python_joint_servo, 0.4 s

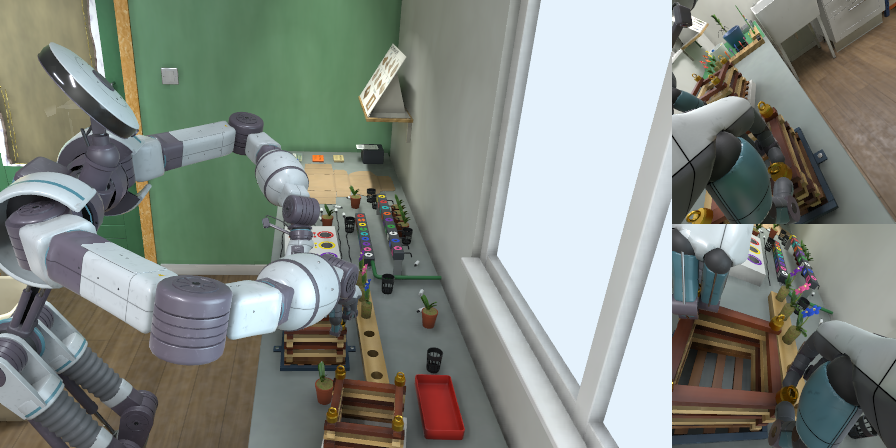R joints 122 46 -110 107 94 -37 -7, 699 -69 118, 0 0 -100, 43 90 0, 7, tips 24 38 133, 27 76 135, 9 54 80. L joints 119 51 -106 119 102 -43 -30, 570 62 117, 0 0 -100, -2 100 0, 7, tips 25 -38 133, 26 -76 135, 9 -54 80. Torso joints 443. Base. Camera 602 -1278 976, 5 91 -42, 100 -4 3
right.servo_j([2.131, 0.803, -1.918, 1.861, 1.635, -0.640, -0.126])
right.gripper.move(0.007)
right.move_thumb(0.024, 0.038, 0.133)
right.move_index(0.027, 0.076, 0.135)
right.move_middle(0.009, 0.054, 0.080)
left.servo_j([2.070, 0.895, -1.851, 2.077, 1.774, -0.747, -0.525])
left.gripper.move(0.007)
left.move_thumb(0.025, -0.038, 0.133)
left.move_index(0.026, -0.076, 0.135)
left.move_middle(0.009, -0.054, 0.080)
torso.move(0.443)
base.move(0.000, 0.000, 0.000)

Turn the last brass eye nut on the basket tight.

right.servo_j([2.006, 0.833, -1.761, 1.998, 1.042, -0.859, 0.732])
right.gripper.move(0.000)
right.move_thumb(0.025, 0.049, 0.128)
right.move_index(0.028, 0.065, 0.129)
right.move_middle(0.009, 0.055, 0.079)
left.servo_j([1.982, 0.769, -1.723, 1.888, 2.097, -1.147, -1.279])
left.gripper.move(0.000)
left.move_thumb(0.026, -0.048, 0.129)
left.move_index(0.028, -0.065, 0.130)
left.move_middle(0.009, -0.056, 0.079)
